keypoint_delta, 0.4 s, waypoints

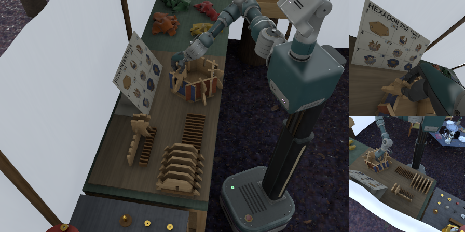R -21 1162 1241, -1 100 3, -77 -3 64, 7, tips 15 36 124, 24 58 125, 6 58 125, -10 43 56, -22 42 51. Base. Camera 2191, -3 78 63, 100 4 0

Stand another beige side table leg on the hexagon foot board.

R499511499495499506506500497t502516494i498491497m500492496r500500500l500500500 B500500500
